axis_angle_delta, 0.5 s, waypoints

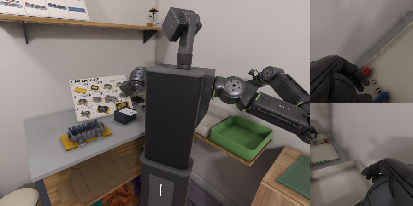R 325 -269 286, -11 51 -85, 98 18 -2, 81, tips 13 -10 103, 18 89 104, 3 90 105, -11 90 102, -24 88 86. L 649 353 76, 9 -7 -99, -86 50 -11, 11, tips 12 -27 105, 20 -52 106, 6 -51 105, -8 -34 55, -18 -33 50. Base. Camera -634 -131 578, 86 32 -40, 36 -93 4

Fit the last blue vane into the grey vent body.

right position: -0.1 0.1 0.1; rotation: -0.98 -0.22 -0.02 0.7; thumb: 0.0 0.0 0.0; index: 0.0 0.0 0.0; ring: 0.0 0.0 0.0; little: 0.0 0.0 0.0
left position: 1.2 1.1 -2.1; rotation: 0.56 -0.21 0.80 1.9; thumb: 0.0 -0.1 0.0; index: 0.0 0.0 0.0; middle: 0.0 0.0 0.0; little: 0.0 0.0 0.0
base: 0.0 0.0 0.0
